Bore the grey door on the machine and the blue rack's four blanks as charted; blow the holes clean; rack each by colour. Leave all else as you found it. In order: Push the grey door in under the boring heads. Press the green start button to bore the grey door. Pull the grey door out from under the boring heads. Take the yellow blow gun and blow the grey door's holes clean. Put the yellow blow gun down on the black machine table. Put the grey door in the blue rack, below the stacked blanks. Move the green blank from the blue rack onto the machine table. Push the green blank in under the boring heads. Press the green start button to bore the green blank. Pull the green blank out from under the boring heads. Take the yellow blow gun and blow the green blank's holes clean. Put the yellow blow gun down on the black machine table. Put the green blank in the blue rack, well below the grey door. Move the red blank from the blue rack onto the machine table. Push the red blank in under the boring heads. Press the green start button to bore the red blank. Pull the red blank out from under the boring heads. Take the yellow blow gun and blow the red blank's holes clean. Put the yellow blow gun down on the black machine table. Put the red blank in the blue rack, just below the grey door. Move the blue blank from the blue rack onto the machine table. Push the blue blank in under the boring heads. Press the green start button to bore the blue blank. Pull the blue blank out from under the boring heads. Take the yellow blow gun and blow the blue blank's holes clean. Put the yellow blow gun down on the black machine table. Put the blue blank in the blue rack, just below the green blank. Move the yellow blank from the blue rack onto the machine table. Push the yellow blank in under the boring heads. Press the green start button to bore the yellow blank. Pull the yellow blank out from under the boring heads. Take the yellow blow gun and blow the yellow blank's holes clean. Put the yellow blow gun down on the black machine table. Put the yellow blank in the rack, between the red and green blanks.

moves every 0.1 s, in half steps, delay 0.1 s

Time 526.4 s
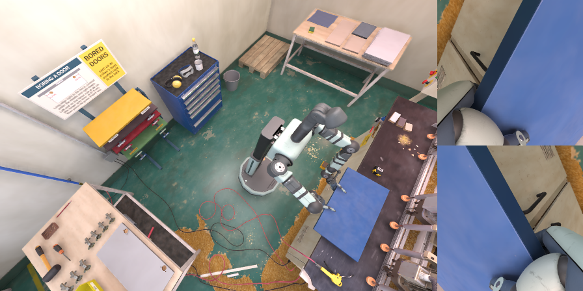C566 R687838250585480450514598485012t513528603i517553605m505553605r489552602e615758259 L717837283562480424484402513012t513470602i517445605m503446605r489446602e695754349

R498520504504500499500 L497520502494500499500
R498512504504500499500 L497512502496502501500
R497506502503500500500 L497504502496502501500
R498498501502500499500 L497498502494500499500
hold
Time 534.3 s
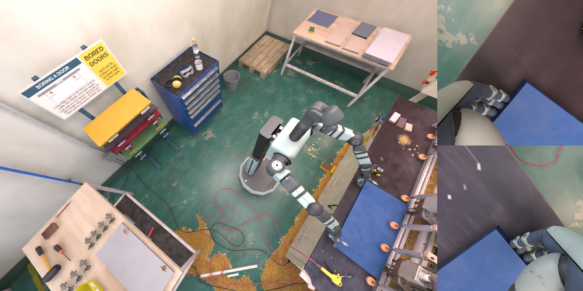C566 R680832200572532439475595521081t513489603i518589604m504592605r489590602e611745254 L765832297571532438525405479081t512511603i518410604m503409604r489410602e701746358

R502500499m500494501 L503502498t500489502i500510502m500508501r501505500
R497498502m500494501 L498500501t500487501i500512501m500510500r500508500
R487496512 L490494510t500488500i500513500m500513500r500510500
R476488522498500497500 L480486520497500495500t500494500i500513500m500513500r500511500
R464474533495498493500m500500501 L465472530493504493500t500496500i500506500m500512500r500511500
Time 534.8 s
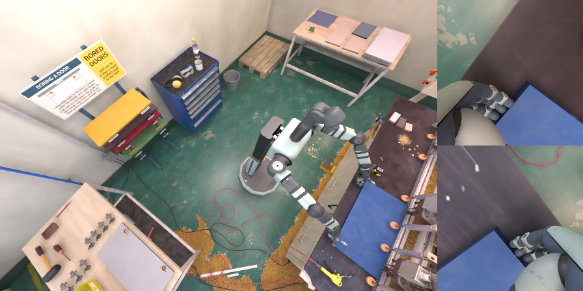C566 R679832201572531438476595520081t513489603i517589604m504586606r489590602e610743253 L764832298572532438524405480062t513496604i518423605m504420605r490420602e702744360

R456456541493494490500m500503500 L452458536491506491500t500497500i500504500m500505500r500505500
R452438546491492487500e454434484 L446438541489508488500t500498500i500501500m500500501r500503500
R452426549488490484500m500502499 L441426542485512486500t500492500i500505500m500501500
R453424551488488484500 L441422542485512486500t500499500i500501500
R453422551488488484500 L443420541485512486500m500503500r500501500
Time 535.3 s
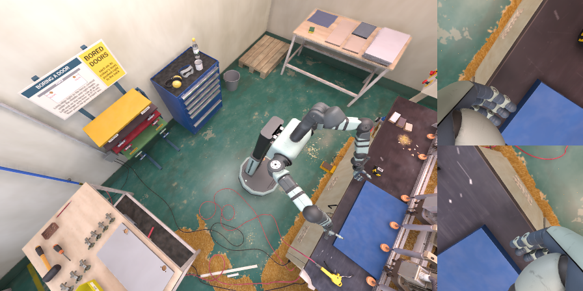C566 R669818211578519441485598512081t513489603i517589604m503589606r489590602e597726248 L753819307570519431514402487051t513492605i517430605m504426605r490428602e706728374

R455426547488488484500 L446424538485512486500e494450563
R460432543488488484500 L450432536486512488500e491462560
R469448532492492489500 L461448525490508490500e494478551
R481466521494496492500 L474468516493504493500e497490534
R491484511 L489484508
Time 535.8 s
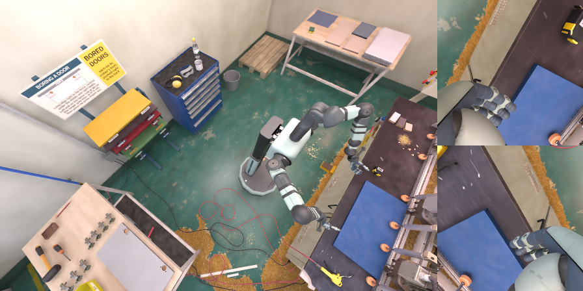C566 R658798224586502448499600501081t513489603i517589604m503589605r489590602e579713246 L738798317564501423501400499049t512492604i518430605m504429605r490429602e704715393

L497496502499502498500
R500498500500498500500
hold
hold
hold
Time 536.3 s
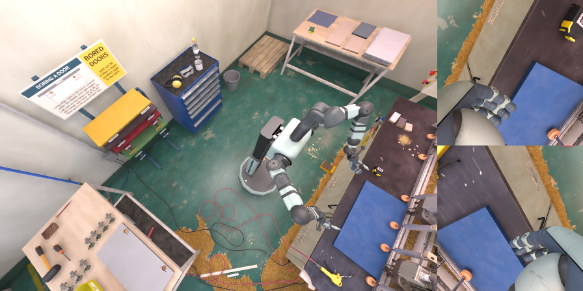C566 R658797224586500449500600500081t513489603i517589604m503589605r489590602e577713246 L738797317563499422500400501049t512492604i518430605m504429605r490429602e704715395

B500502500
B500506500
B500511500
R501498504 L502500506 B501516500
B501521500
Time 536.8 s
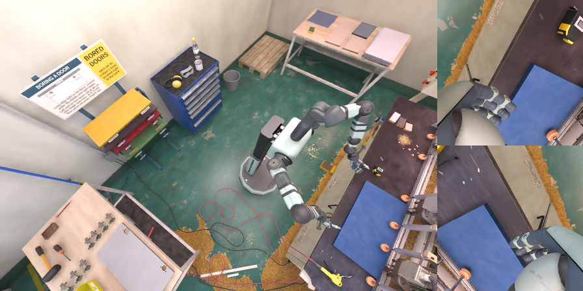C566 R659797226586500449500600500081t513489603i517589604m503589605r489590602e579713248 L739797318563499422500400500049t512492604i518430605m504429605r490429602e706715397

B501525499
B501529499
B501533499
B501538500
B501542499
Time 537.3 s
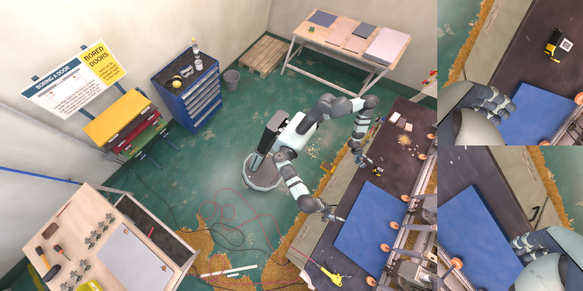C566 R670797238586500449500600500081t513489603i517589604m503589605r489590602e588713258 L750797330563500422500400500049t512492604i518430605m504429605r490429602e716715407

B501545499
B501549499
B502552499
B502554499
B502558499
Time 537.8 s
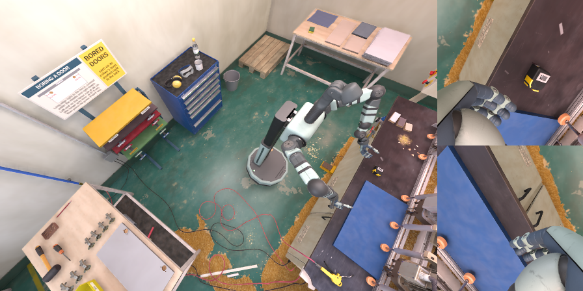C566 R685797255586500449500600500081t513489603i517589604m503589605r489590602e605713277 L766797347563499422500400501049t512492604i518430605m504429605r490429602e733715426

B502561499
B502562499
B502564499
B502567499
B502568499
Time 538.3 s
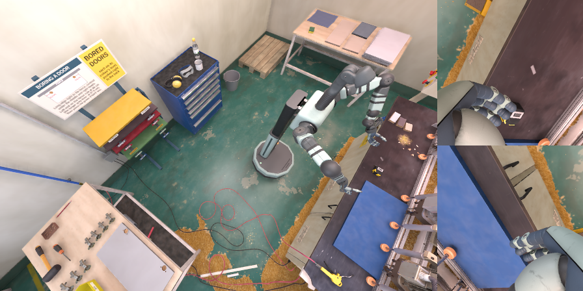C566 R710797282586500448500600500081t513489603i517589604m503589605r489590602e628713302 L791797374562499422500400500049t512492604i518430605m504429605r490429602e756715450

B502569499
B502569499
B502569499
B502569499
B502568499
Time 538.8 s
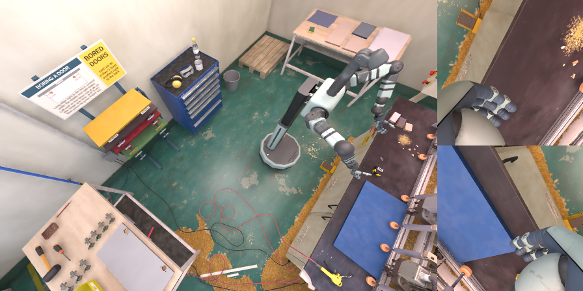C566 R736797309585500448500600500081t513489603i517589604m503589605r489590602e653713329 L818797401562499422500400501049t512492604i518430605m504429605r490429602e783715477

B502569499
B502568499
B502566499
B502563499
B502562499
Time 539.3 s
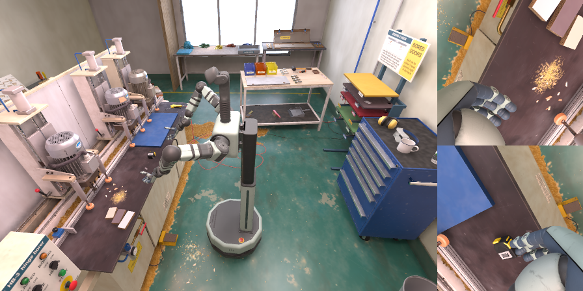C538 R374752621400500497500600500081t513489603i517589604m503589605r489590602e454667650 L356752500405499532500400499049t512492604i518430605m504429605r490429602e427669456

B502560499
B502558499
B502556499
B501552499
B501548499
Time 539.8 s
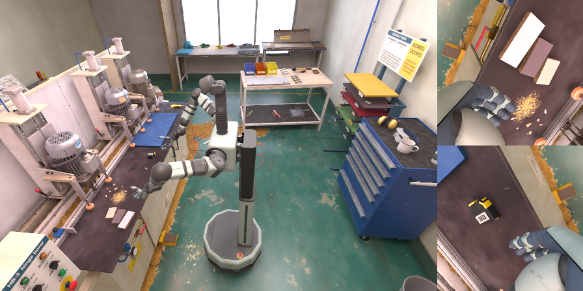C538 R368752591400500497500600500081t513489603i517589604m503589605r489590602e449667618 L350752469405499532500400500049t512492604i518430605m504429605r490429602e420669424

B501545499
B501541499
B501539501
B501534500
B501529500
